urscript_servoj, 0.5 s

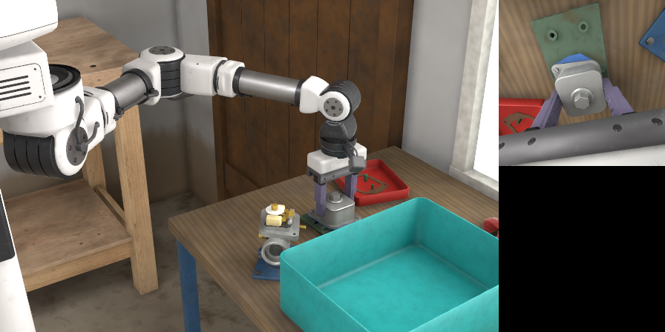R joints -41 89 93 98 91 87 33, 760 -69 48, 0 0 -100, -100 0 0, 60. Torso joints 619. Base. Camera 25 -997 758, 44 76 -47, 86 -52 -3
servoj([-0.7192, 1.5540, 1.6288, 1.7064, 1.5933, 1.5211, 0.5823])
rq_move(117)
set_torso([0.619])
set_base([0.000, 0.000, 0.0000])

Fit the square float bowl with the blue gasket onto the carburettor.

servoj([-0.7207, 1.5872, 1.5934, 1.7101, 1.5564, 1.5509, 0.5815])
rq_move(135)
set_base([0.000, 0.000, 0.0003])
